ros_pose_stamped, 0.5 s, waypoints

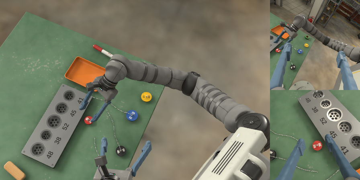R 586 13 90, 6 63 -78, 99 -11 -1, 56. L 327 102 417, 36 -82 -44, -82 -50 27, 124. Camera 149 378 1475, 24 -37 -90, -76 -65 7
right_pose: {position: {x: 0.5861, y: 0.0130, z: 0.0896}, orientation: {x: -0.703, y: -0.627, z: -0.247, w: 0.226}}
right_gripper: {position: 0.0560}
left_pose: {position: {x: 0.3265, y: 0.1018, z: 0.4174}, orientation: {x: 0.772, y: -0.351, z: 0.392, w: 0.356}}
left_gripper: {position: 0.1240}

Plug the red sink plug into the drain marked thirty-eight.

right_pose: {position: {x: 0.5886, y: 0.0195, z: 0.0754}, orientation: {x: -0.707, y: -0.627, z: -0.245, w: 0.219}}
left_pose: {position: {x: 0.3265, y: 0.1016, z: 0.4175}, orientation: {x: 0.772, y: -0.351, z: 0.392, w: 0.356}}
